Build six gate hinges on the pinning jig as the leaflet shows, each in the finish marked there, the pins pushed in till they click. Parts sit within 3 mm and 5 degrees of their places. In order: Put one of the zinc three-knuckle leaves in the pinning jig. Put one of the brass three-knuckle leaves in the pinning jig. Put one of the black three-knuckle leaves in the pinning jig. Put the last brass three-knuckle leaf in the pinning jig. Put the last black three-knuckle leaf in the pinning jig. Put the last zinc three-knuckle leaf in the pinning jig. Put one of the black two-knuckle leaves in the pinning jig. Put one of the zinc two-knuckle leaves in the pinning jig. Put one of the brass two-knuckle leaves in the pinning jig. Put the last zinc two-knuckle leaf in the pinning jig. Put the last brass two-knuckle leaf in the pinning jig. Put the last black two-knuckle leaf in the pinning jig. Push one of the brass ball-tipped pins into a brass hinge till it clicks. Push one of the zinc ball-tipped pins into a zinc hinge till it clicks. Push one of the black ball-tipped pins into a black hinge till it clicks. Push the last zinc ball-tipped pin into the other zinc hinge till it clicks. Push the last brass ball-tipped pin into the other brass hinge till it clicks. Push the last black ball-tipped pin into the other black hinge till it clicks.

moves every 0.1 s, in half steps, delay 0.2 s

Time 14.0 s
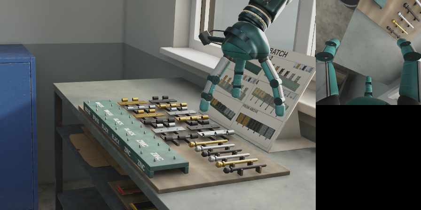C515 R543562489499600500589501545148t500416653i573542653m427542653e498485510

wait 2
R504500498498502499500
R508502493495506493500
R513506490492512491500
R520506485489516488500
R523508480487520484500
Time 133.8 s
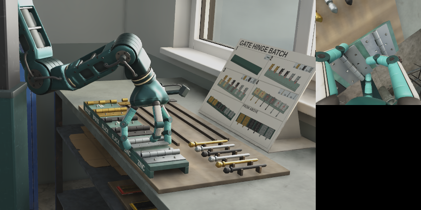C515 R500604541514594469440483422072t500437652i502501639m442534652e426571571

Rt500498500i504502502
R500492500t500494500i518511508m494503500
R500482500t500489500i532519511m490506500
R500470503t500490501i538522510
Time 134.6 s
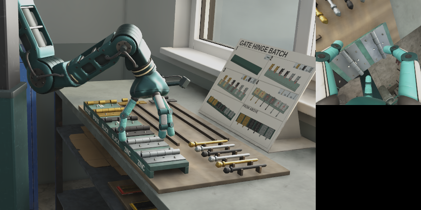C515 R500597542514594469440483422123t500425652i547527653m431540652e428570571

R487502587t500504500m503498500
R487502602m503498500
R486504610m503498500
R485504611m504498500
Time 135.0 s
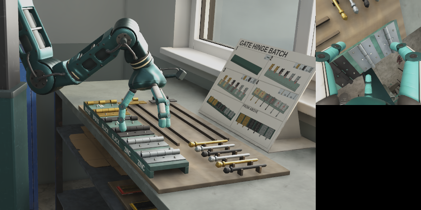C515 R498596556514594469440483422124t500431652i559534652m436537652e426572576

R485504611500502500500
R484502613
R484502613
R484502613
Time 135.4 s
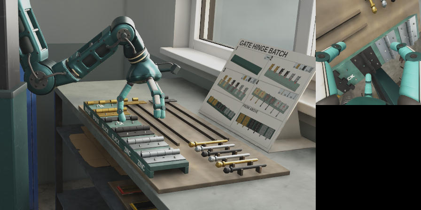C515 R495597579514594468439482422121t500431652i559534652m440535652e421575586

R485502611
R485502611
R487504612
R487502612
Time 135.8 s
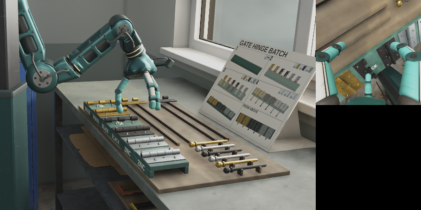C515 R492597602514594468439482423121t500431652i559534652m440535652e419576593

R485502611
R485502611
R484502613
R484504613502502501500
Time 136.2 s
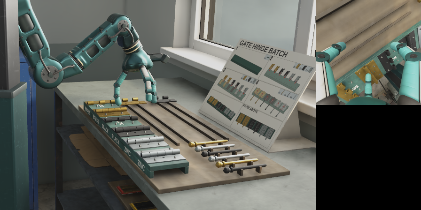C515 R489598625514594468439482423121t500431652i559534652m440535652e420574602

R485502611
R486502607
R487502600501500498500
R488502578
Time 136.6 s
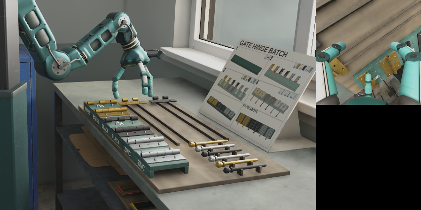C515 R485598651513594468439482423121t500431652i559534652m440535652e423569616

R492500555
R495500529
R498500512
hold
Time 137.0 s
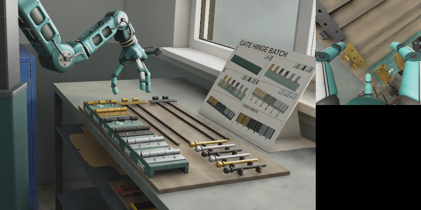C515 R483599663513594468438482423121t500431652i559534652m440535652e424566623

hold
hold
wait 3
R500512497
R498528499
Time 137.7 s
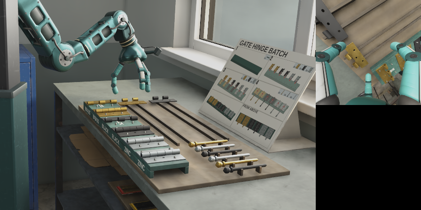C515 R483599663513594468439483423121t500431652i559534652m440535652e424566623

R498542499
R498546499
R498540499
R500532500
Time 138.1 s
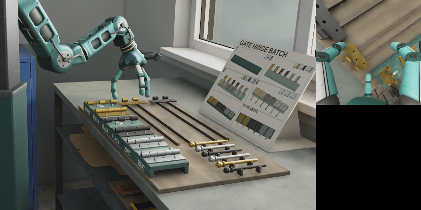C515 R483605663513594468439482423121t500431652i559534652m440535652e423567622

R500518500
hold
hold
hold
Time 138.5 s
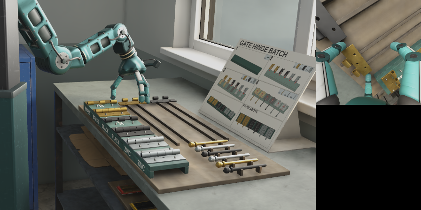C515 R483610663513594468439483423121t500431652i559534652m440535652e422568621

Rm501499501
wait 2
Rt500505500i495497500m506497500
Rt500510500i490494500m510494500
Ri489494500m511494500
Rt500497500i489494500m501500500
Ri489494500
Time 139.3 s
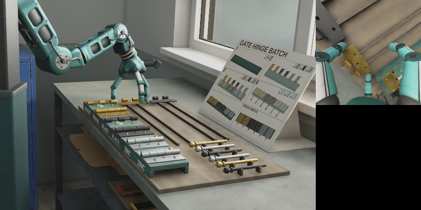C515 R483610663513594468439483423113t500435652i554531652m443533652e422568620

Ri489494500
Ri490494500
Rt500516500i487492497m518489500
Rt500531498i474485490m536479496
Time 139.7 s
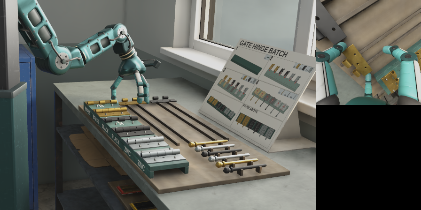C515 R483610663513594469438483423102t500432652i539523652m443533652e421568620

Rt500541494i466480482m549472488
Ri475486487
Rt500544492i485492493m552470484
Rt500543492i497498501
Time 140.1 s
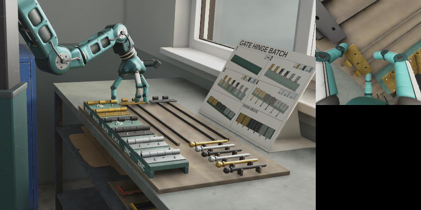C515 R483610663513594468439482423074t500438652i508505640m445532652e422568620

Ri501500503
hold
R500496500
R500486500i499500500m553470484
R500466500501498498500
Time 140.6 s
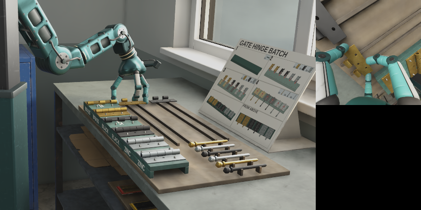C515 R483610663513594468438482423069t500438652i502501639m445532652e422568621

R500446500
R497438495
R490444484m553471484
R480462471m553471484
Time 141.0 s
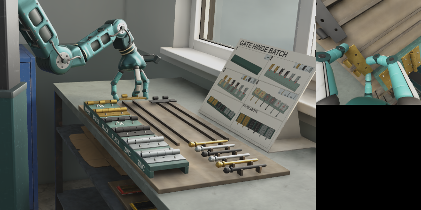C515 R483602663514594469439483423068t500438652i502501639m445532652e423567622

R471482456m553471484
R461494440m553471484
R451498424m554471484
R444498414499502502500m554472484
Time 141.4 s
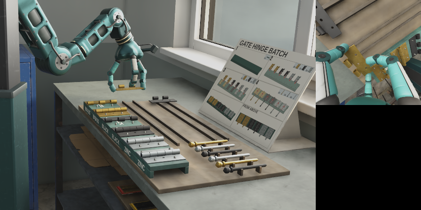C515 R479596656514594469439483422068t500438652i502501639m445532652e419571617

R441500411m554472484
R447500419m554472484
R456500434m554472484
R470504455m554472484
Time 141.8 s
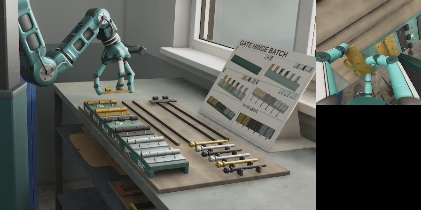C515 R467596639513594469439483423068t500438652i502501639m445532652e409577604

R483508473m554472484
R493508487m554472484
R498504496m554473484
Rm554473484
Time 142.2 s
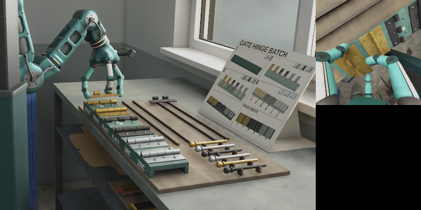C515 R462596631513594469439483423068t500438652i502501639m445532652e404579599

Rm554473484
Rm554473484
Rm554473484
Rm554473484
Rm555473484
Rm555473484
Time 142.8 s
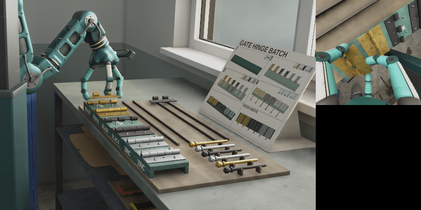C515 R462597630513594468439483423068t500438652i502501639m445532652e404579599

Rm555474484
Rm555474484
R499504502m555474484
R500510503m555474484
R500514503500498500500m555474484
R500514503m555474484
R500512503m555474484
R502512501m555475484
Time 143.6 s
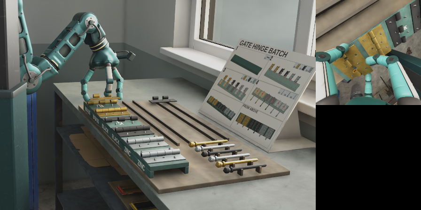C515 R462599631513594468439482423068t500438652i502501639m445532652e403579598

R502512501m555475484
R500512500m555475484
R500510500m555475484
R500508500m555475484
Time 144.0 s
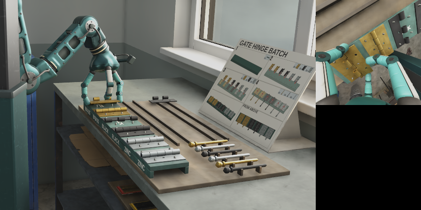C515 R462602631513594468439483422068t500438652i502501639m445532652e402579597

R500506500m556475484
R500508500m556475484
R500506500m556475484
Rm556476484
